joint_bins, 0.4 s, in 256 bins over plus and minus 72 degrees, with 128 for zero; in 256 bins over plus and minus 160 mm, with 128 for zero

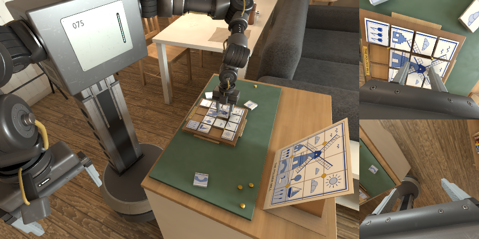R joints 131 43 -129 107 -72 25 148, 498 -359 353, 0 0 -100, 0 -100 0, 110. L joints 79 47 -109 109 -67 -16 76, 437 323 65, 0 0 -100, 97 26 0, 49. Torso joints 760. Base. Camera 788 -327 724, -51 51 -70, 75 66 -7

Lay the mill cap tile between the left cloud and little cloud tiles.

128 128 128 128 128 128 128 255 125 127 128 125 131 126 125 88 128 128 128 128
